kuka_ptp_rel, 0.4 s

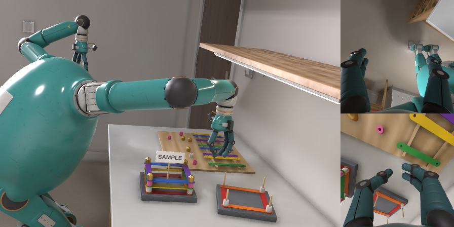R joints 121 103 -91 103 103 -84 26, 476 -433 84, 1 -1 -100, 100 -1 2, 19, tips 0 -19 145, 12 18 147, -12 18 146. L joints 140 127 -69 130 -52 116 -48, 264 390 236, 0 -1 -100, 0 -100 1, 126, tips 0 75 145, 12 -74 147, -12 -74 147. Torso joints 353. Base. Camera -433 -1338 537, 58 78 -25, 82 -57 11

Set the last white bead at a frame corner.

R: PTP_REL {A1 0.28, A2 -7.39, A3 1.31, A4 8.85, A5 -1.25, A6 1.87, A7 16.30}
R: GRIP(19.5)
